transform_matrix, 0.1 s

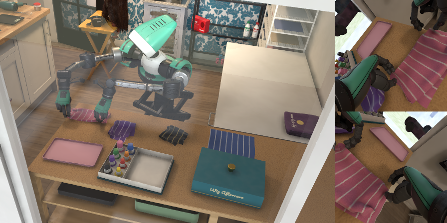R 725 -132 839, -3 2 -100, 76 64 -2, 30, tips 15 25 125, 23 69 125, 7 69 125, -10 40 66, -21 39 59. L 627 42 839, -17 -6 -98, -98 -11 18, 18, tips 15 -30 124, 24 -63 125, 6 -64 125, -10 -41 64, -22 -39 58. Base. Camera 1626 1178 1993, -67 -46 -59, -60 79 7
right matrix: -0.644 0.764 -0.035 0.725 0.764 0.645 0.016 -0.132 0.034 -0.016 -0.999 0.839; gripper: 0.030; thumb: 0.015 0.025 0.125; index: 0.023 0.069 0.125; middle: 0.007 0.069 0.125; ring: -0.010 0.040 0.066; little: -0.021 0.039 0.059
left matrix: 0.123 -0.977 -0.173 0.627 -0.992 -0.114 -0.059 0.042 0.037 0.179 -0.983 0.839; gripper: 0.018; thumb: 0.015 -0.030 0.124; index: 0.024 -0.063 0.125; middle: 0.006 -0.064 0.125; ring: -0.010 -0.041 0.064; little: -0.022 -0.039 0.058
base: 0.000 0.000 0.000

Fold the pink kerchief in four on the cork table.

right thumb: 0.015 0.024 0.125; middle: 0.006 0.069 0.125; ring: -0.010 0.040 0.067; little: -0.021 0.039 0.060
left matrix: 0.123 -0.977 -0.174 0.626 -0.992 -0.114 -0.059 0.042 0.038 0.180 -0.983 0.847; gripper: 0.019; index: 0.024 -0.064 0.125; ring: -0.010 -0.041 0.065; little: -0.021 -0.039 0.059
